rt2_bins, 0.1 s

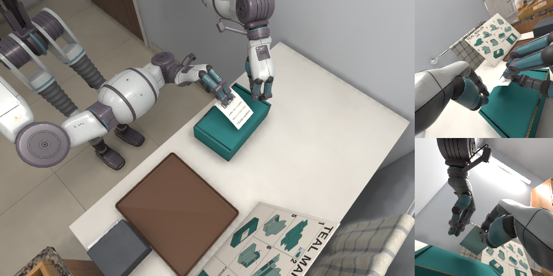R 699 131 160, 93 -9 -35, 34 -14 93, 0, tips 22 50 153, 29 67 154, 6 65 155. L 769 203 144, 13 -11 -98, -75 64 -17, 0, tips 21 -49 153, 30 -64 154, 6 -63 154. Base. Camera 915 -289 820, -25 37 -89, 83 55 0

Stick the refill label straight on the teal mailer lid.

0 127 129 122 121 129 131 255 128 128 128 128 128 128 128 128 128 128 128 128 128 128 128 255 128 128 128 128 128 128 128 128 128 128 128 128
